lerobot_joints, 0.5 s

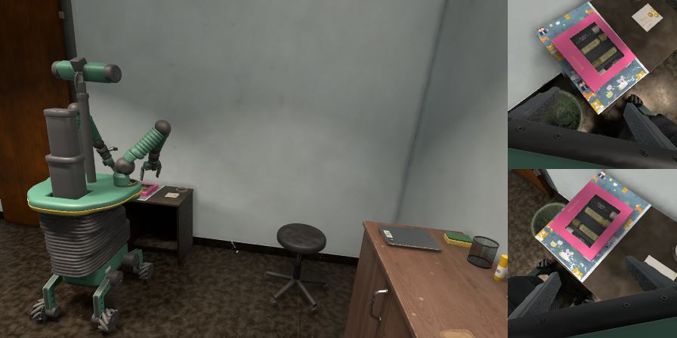R joints 65 42 69 130 132 -24 -16, 453 -148 694, 26 33 -91, 79 -61 0, 110. L joints -10 20 -9 130 61 25 76, 455 95 692, 26 -33 -91, -79 -61 0, 110. Torso joints 400. Base. Camera -1497 -1128 1453, 95 11 -30, 13 -99 6
{"right_j1.pos": 64.6, "right_j2.pos": 42.2, "right_j3.pos": 69.2, "right_j4.pos": 129.9, "right_j5.pos": 131.7, "right_j6.pos": -24.4, "right_j7.pos": -15.8, "right_grip.pos": 100, "left_j1.pos": -10.2, "left_j2.pos": 20.2, "left_j3.pos": -8.5, "left_j4.pos": 129.8, "left_j5.pos": 60.7, "left_j6.pos": 25.1, "left_j7.pos": 75.6, "left_grip.pos": 100, "t1.pos": 399.6, "forward.pos": 0.0, "left.pos": 0.0, "turn_left.pos": 0.0}

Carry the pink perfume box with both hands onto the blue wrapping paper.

{"done": true}
